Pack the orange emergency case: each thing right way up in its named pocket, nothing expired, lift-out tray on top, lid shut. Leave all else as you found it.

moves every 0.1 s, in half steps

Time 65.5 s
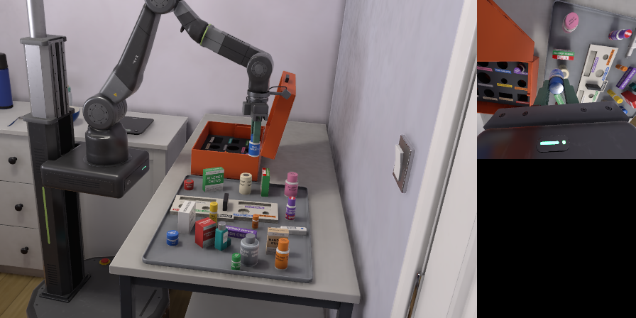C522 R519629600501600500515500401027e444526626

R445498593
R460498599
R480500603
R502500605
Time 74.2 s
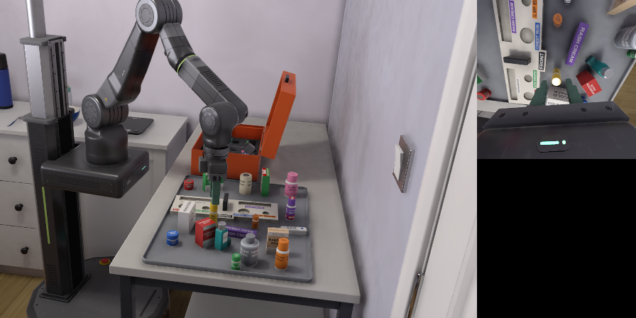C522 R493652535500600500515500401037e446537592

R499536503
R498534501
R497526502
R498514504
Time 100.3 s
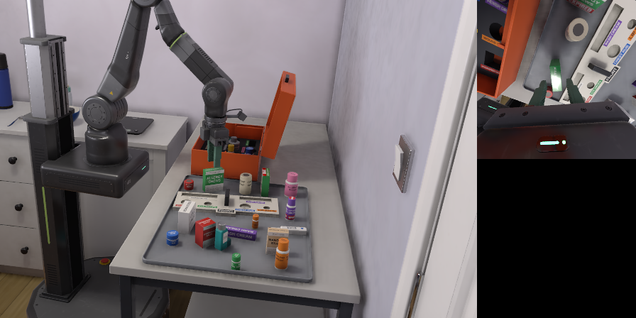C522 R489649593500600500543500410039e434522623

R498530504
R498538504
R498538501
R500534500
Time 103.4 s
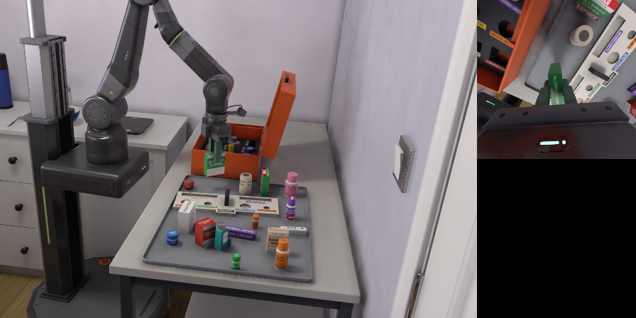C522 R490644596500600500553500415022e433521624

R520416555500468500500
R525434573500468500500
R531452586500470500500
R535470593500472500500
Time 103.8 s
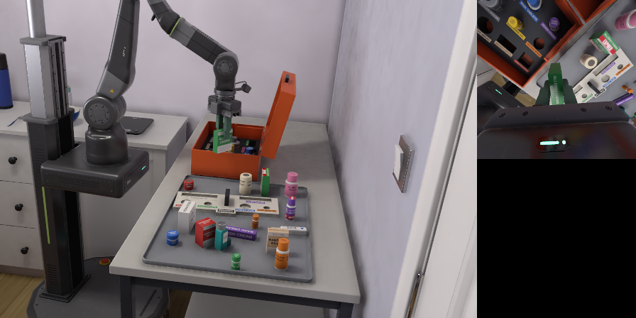C522 R496632612500600499571499430022e424518631

R537482597502476499500
R536490599502478499500
R536496599500478500500
R536500599500478500500
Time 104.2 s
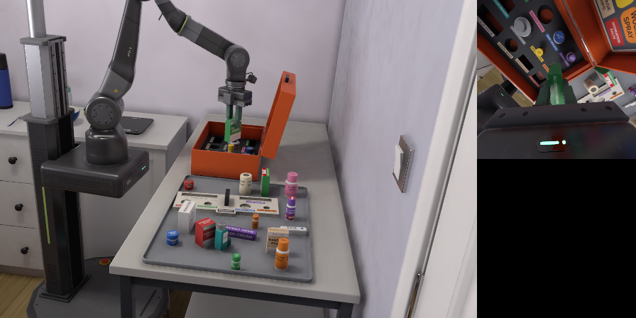C522 R504630633500600499582499443022e427519638

R536500599502478499500
R536498599502478499500
R535500598502478499500
R537504597500480500500
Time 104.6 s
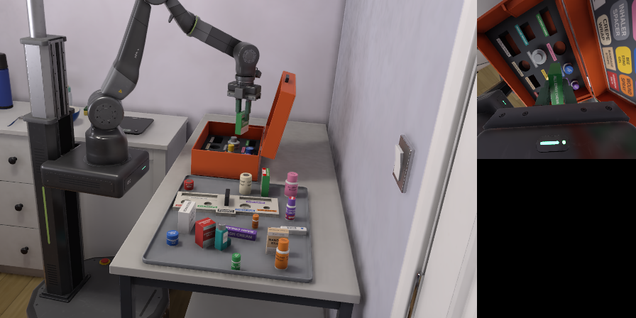C522 R512630655501600500591499458022e433522646

R537506597501480502500
R535514598502478499500
R533522594502476499500
R528534581502474499500
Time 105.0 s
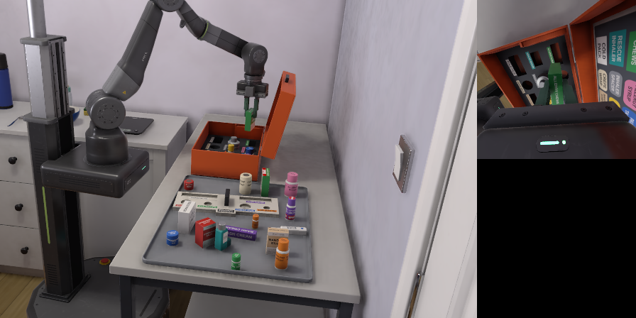C522 R520634676500600500596500474022e441527656

R522546563502472499500
R514548536502476499500
R505544513500482500500
R498536501
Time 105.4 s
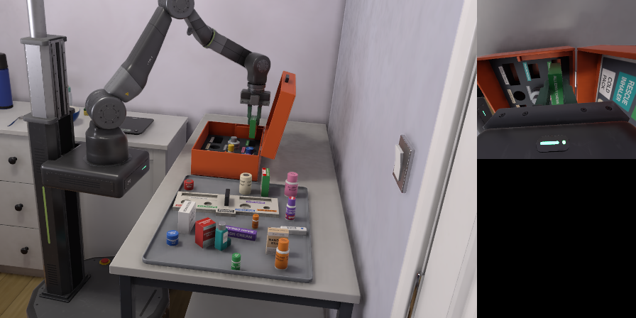C522 R523644683500600499599500489022e448533662

R497528499
R497516499502500499500
hold
hold
hold
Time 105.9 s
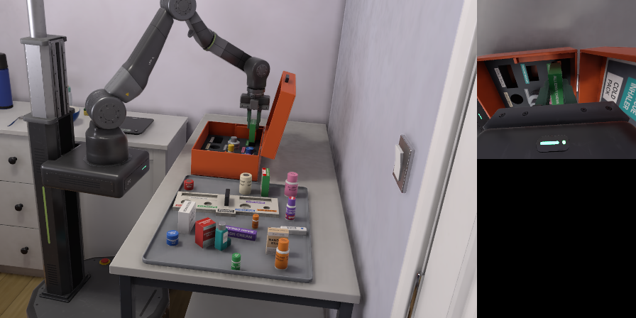C522 R523647683500600500599500489022e450535663

hold
hold
R497496495
hold
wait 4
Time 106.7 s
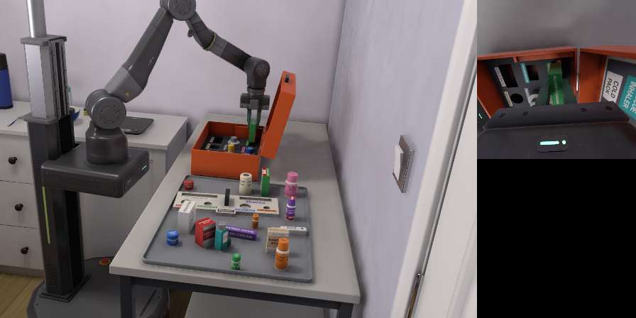C522 R523647683500600500599500489022e450534663

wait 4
R499506498
R502514499
R502518499
R499516498
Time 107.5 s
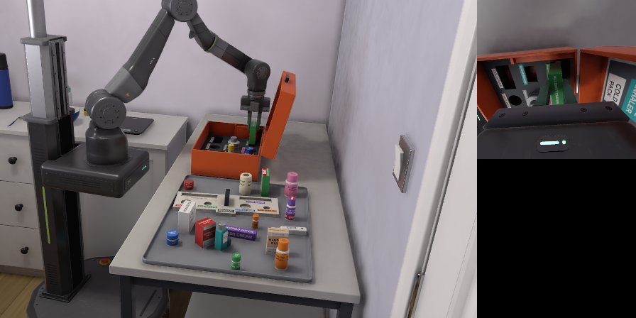C522 R523650683500600500599500489022e451536664

R496516498
R496516498
R497522499
R499528498
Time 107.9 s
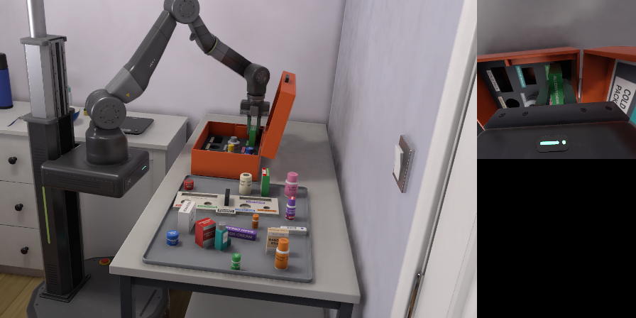C522 R523654683500600500599500489022e453537664

R499528498
R497524499
R497512499
hold
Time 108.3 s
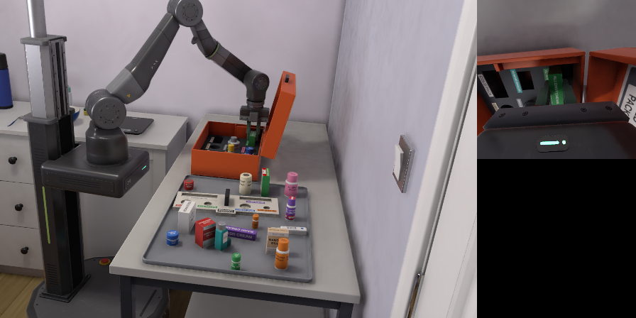C522 R523660683500600500599500489022e456539666

hold
hold
R499498498500498500507
hold
hold
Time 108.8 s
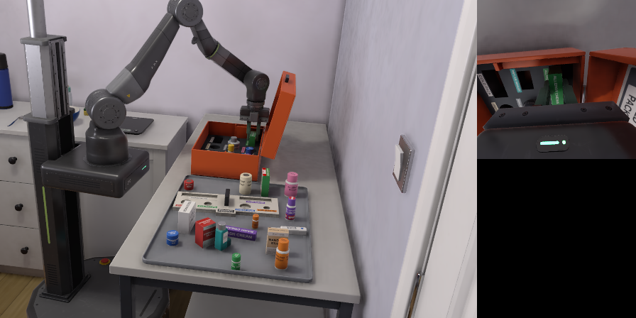C522 R523660682500600500600500490030e456540666

R497498499
hold
hold
R497480499
R498458497500500500517
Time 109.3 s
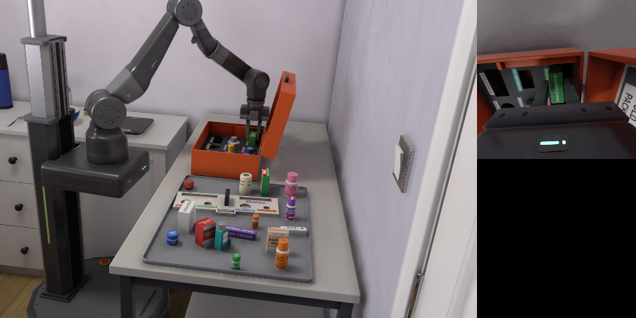C522 R523658683500600500600500490029e455539665

R493434483
R487422466500502500500
R479432438
R472454415500502500500
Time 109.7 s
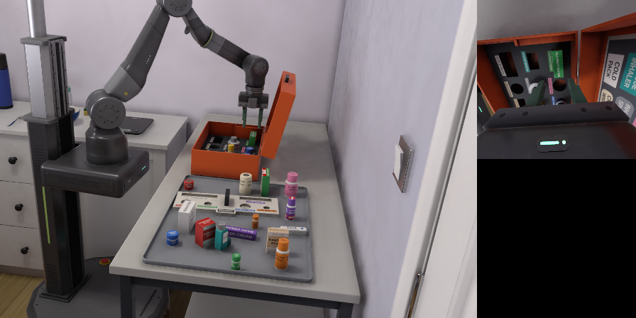C522 R520643673500600500599500489046e447531659

R467472401500502500500
R465484398
R464492396
R464494396
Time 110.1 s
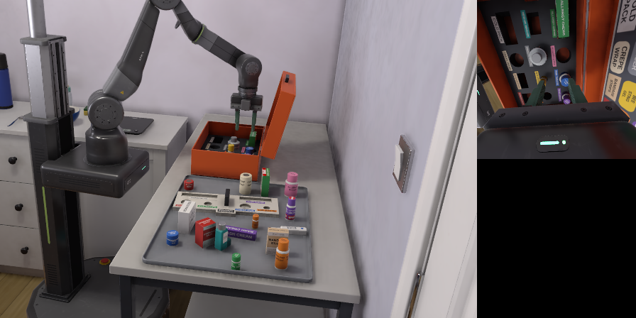C522 R513640651500600501599500489046e440525648

R466496395
R464498396498502501500
R465500398
R465500398
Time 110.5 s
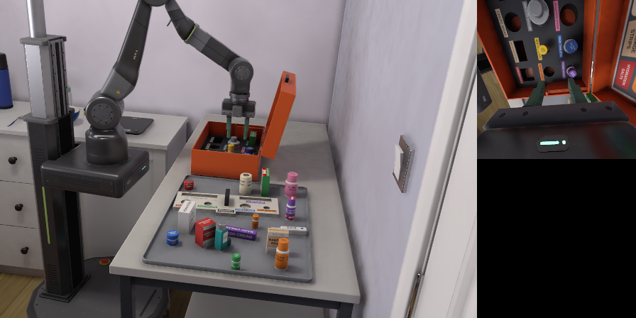C522 R506640629500600500599500488046e436522639

R467500397500502500500
R467498397
R465498398
R465498398
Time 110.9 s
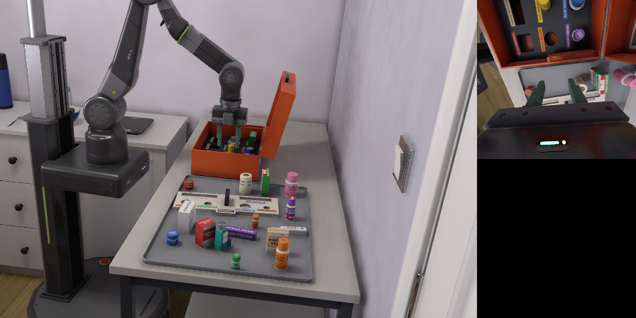C522 R499640607500600501599500487046e433521630

R467500397497502499500
R467500397
R465500398
R465500398
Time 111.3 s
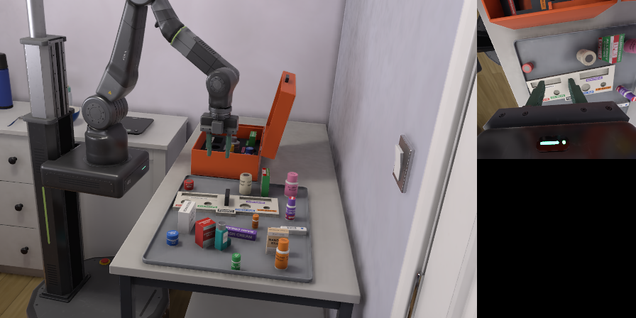C522 R492640584501600501599500486046e431521622

R467498397498502501500
R467498397
R466500400
R466500400
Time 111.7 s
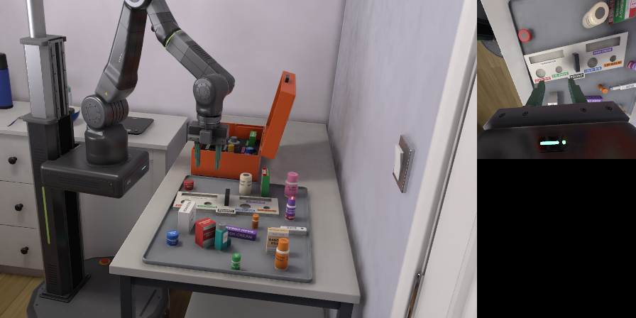C522 R485640562500600500599500485046e432523612

R466502400500502500500
R466506400
R467512401
R467518406
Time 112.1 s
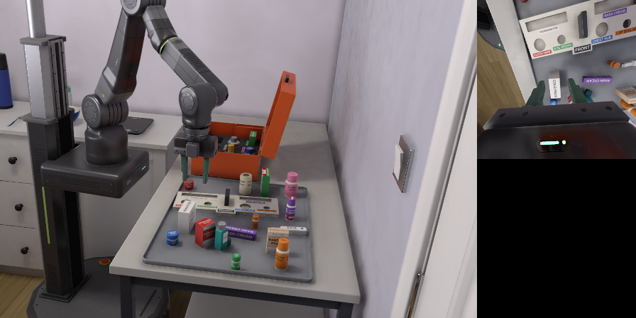C522 R478642540500600501599500484046e433527600

R474528425497502499500
R483536450
R492536477
R497530495
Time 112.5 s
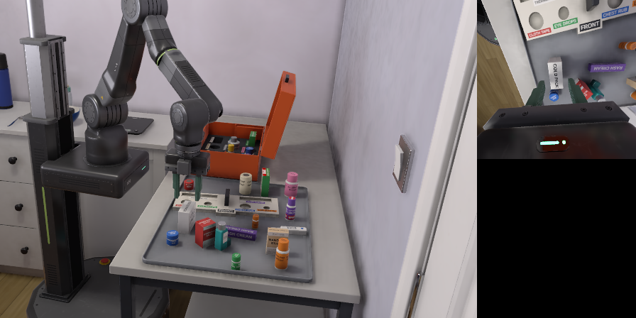C522 R475650530501600500599499483046e436532591

R499516503
hold
hold
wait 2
R500498504
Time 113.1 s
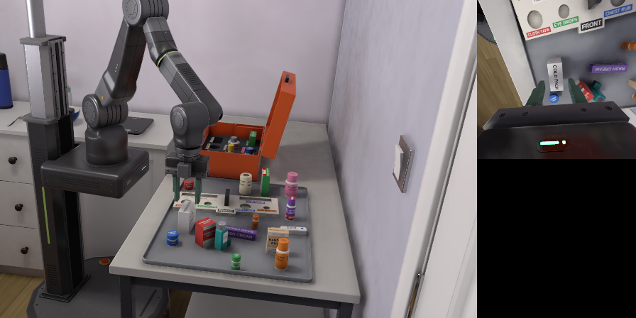C522 R475651530501600500599499483046e437532590

R501498506
hold
hold
hold
R498512504
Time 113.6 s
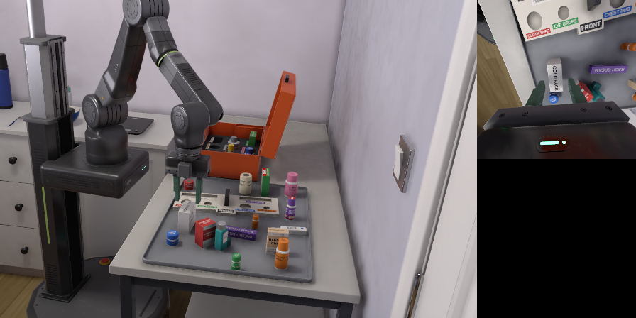C522 R475651531501600500599499483046e437532591

R499526505
R499534507
R499534505
R498532504
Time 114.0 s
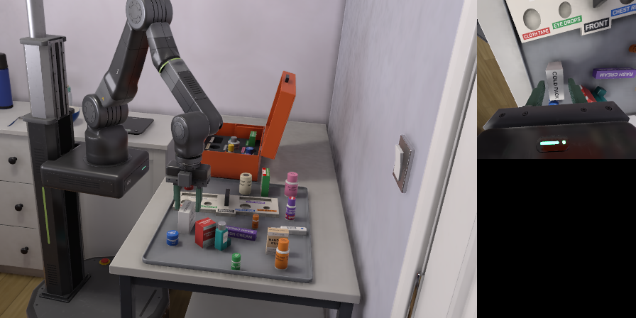C522 R475659532501600500599500483046e440535588

R498524501
R499514503
hold
hold
R498496501500500500497
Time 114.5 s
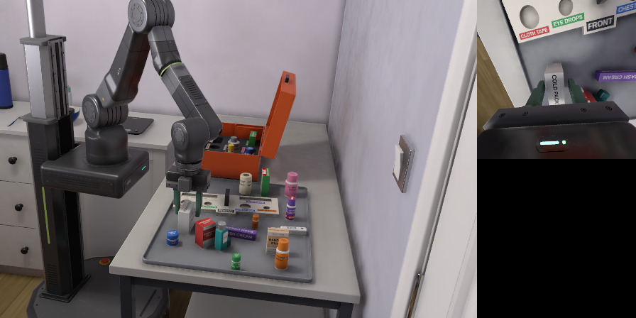C522 R475662532501600500599499483046e441537587

hold
hold
hold
R499498503500500500497
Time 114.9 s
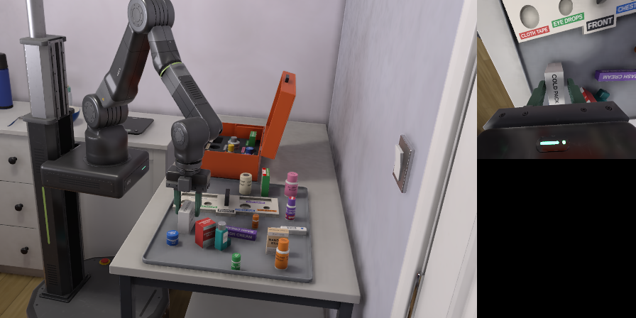C522 R475662532500600500599500483043e441537587

hold
R499498503500500500497
hold
R497498502500500500497
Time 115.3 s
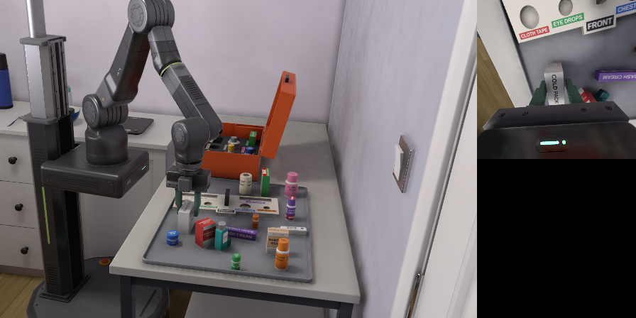C522 R475662532500600500599500483038e441537587

hold
R499498503500500500497
R499498503
R499498503500500500497
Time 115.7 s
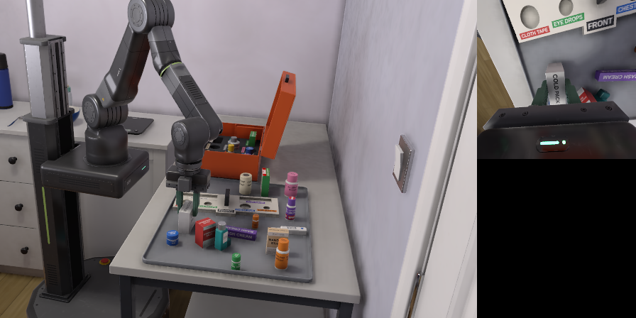C522 R475662532500600501599500483031e441537587

hold
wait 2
R498478501
R499454503
R498422513
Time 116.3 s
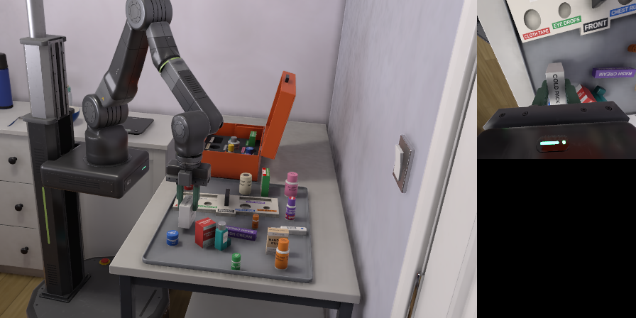C522 R475655532500600501599500483031e439535588

R499404526
R502402547499498498500
R505416569
R508436590
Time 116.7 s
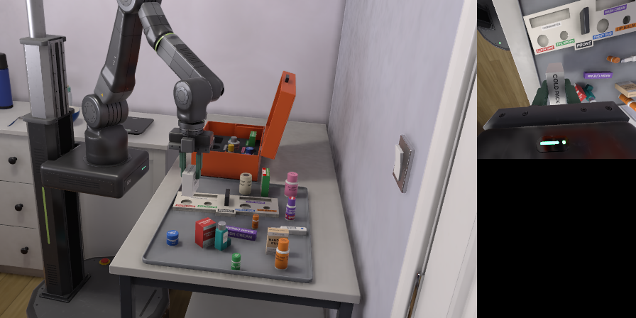C522 R476636543501600500599499484031e430525601

R508454603501498502500
R508472611
R509484612
R509494612500500500500
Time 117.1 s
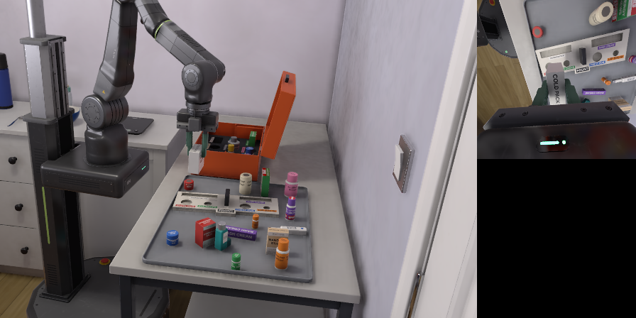C522 R478631567500600500599500485031e423519616

R510498614
R508500615502498499500
R508498615
R510498614
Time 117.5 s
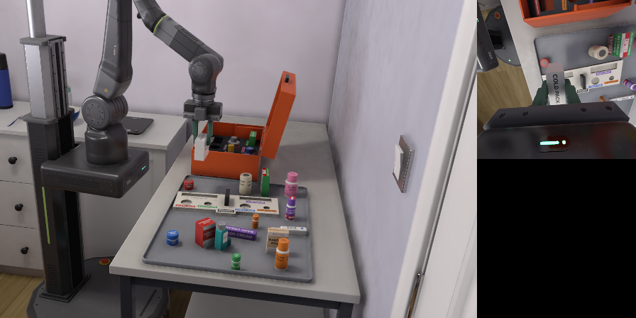C522 R480631591500600500599500486031e416516626

R510500614
R509500612500498500500
R509498612
R511500613
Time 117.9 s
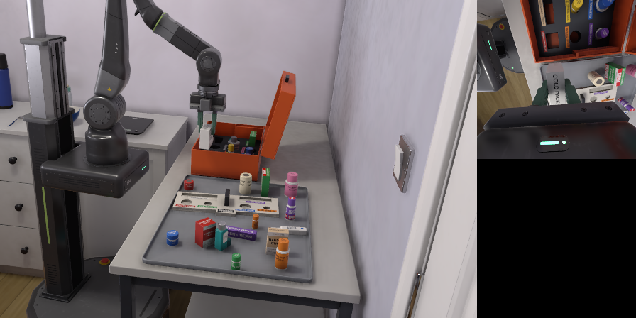C522 R482631615500600499599499487031e411515632

R511500613
R510500614
R510498614502498499500
R511498613
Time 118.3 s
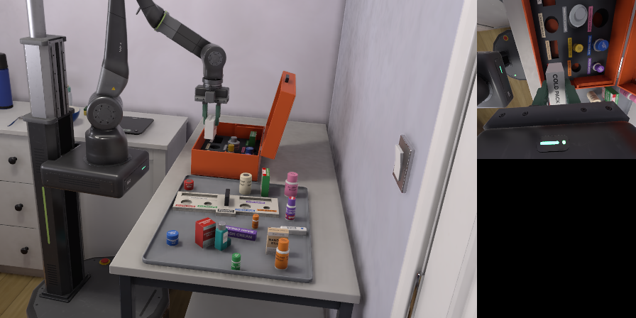C522 R484631640501600499599499487031e411515637

R511500613
R511502613503498501500
R511504613
R511510613
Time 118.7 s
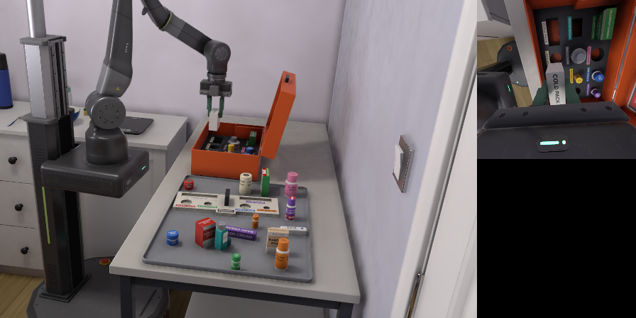C522 R486631664500600499599500488031e414516644

R510518611
R510530602
R509544589502498499500
R507552561
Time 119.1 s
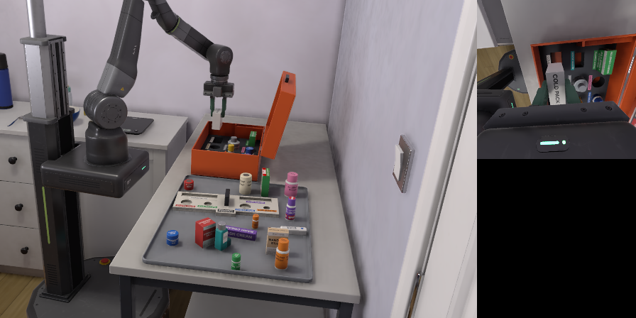C522 R488639685501600499599499489031e422520655

R503554530
R502546508
R501534502
R500518500
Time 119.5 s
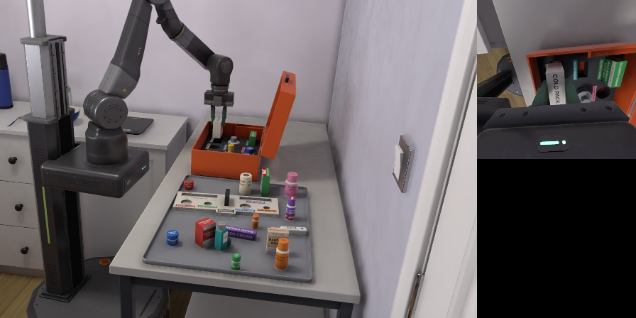C522 R489648687501600500599499489031e428523661

R499506498
hold
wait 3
R498498497
R499498494
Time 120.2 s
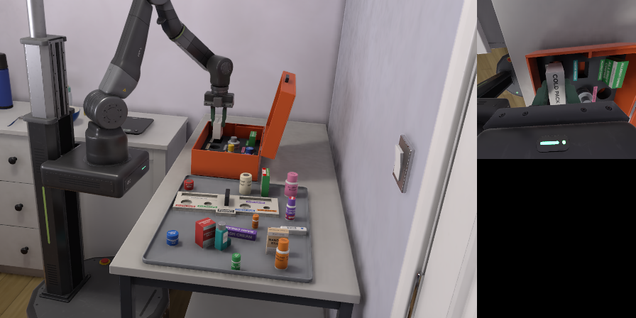C522 R489648687501600500599499489031e429523661

hold
hold
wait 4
R499506498
R502514499
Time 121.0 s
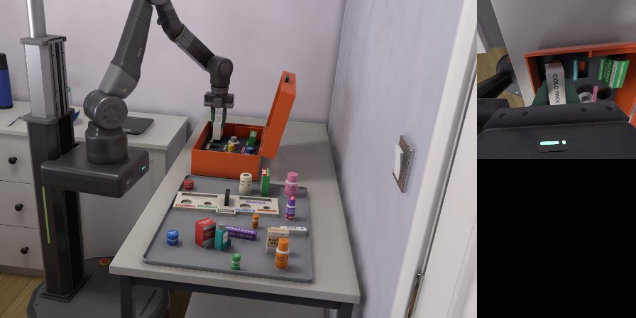C522 R489650687501600500599499489031e429524661

R502518499
R501516497
R498514497
R499516498
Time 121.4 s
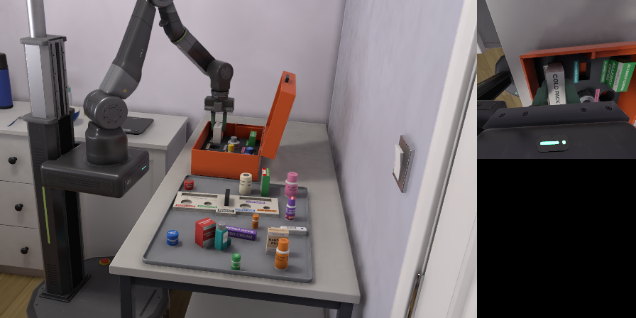C522 R489653686501600500599499489031e432525663

R499522498
R499528498
R499528498
R499524498
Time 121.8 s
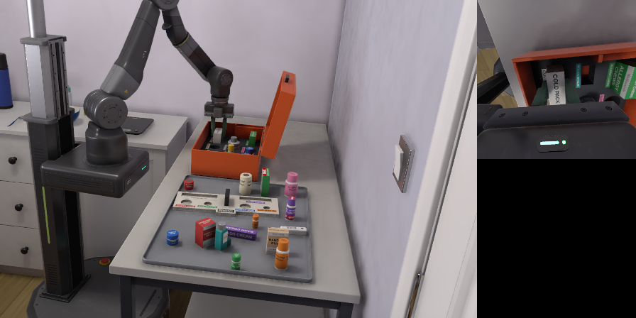C522 R489660687501600500599499489031e435527666

R499512498
hold
hold
R496500498500498500506
hold
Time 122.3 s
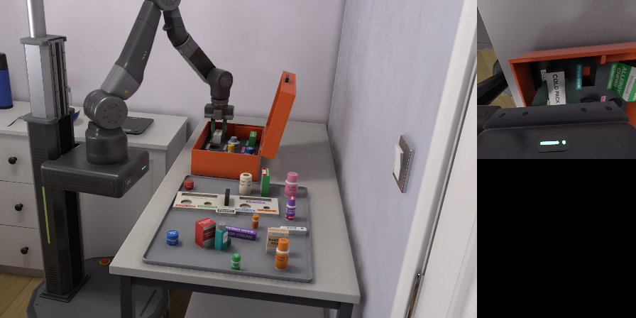C522 R489661686501600500599499490031e436528667

R499498498
hold
hold
hold
R497478499
